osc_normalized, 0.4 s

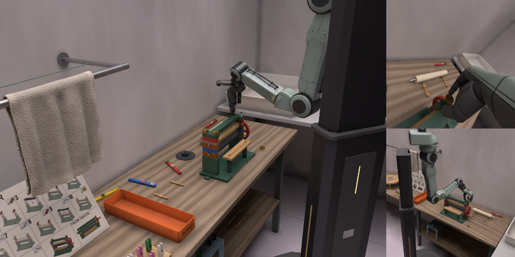R 543 154 240, 0 0 -100, 95 -31 0, 18, tips 20 31 149, 20 83 150, 8 52 89, -14 48 80. Base. Camera -1038 856 866, 88 -27 -39, -31 -95 -3

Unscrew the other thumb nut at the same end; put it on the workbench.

[0.000, 0.000, 0.000, 0.000, 0.000, 0.000, 0.85, 0.001, 0.025, 0.000, -0.001, -0.004, 0.002, 0.000, 0.000, 0.000, 0.000, 0.000, 0.000, 0.000, 0.000, 0.000]
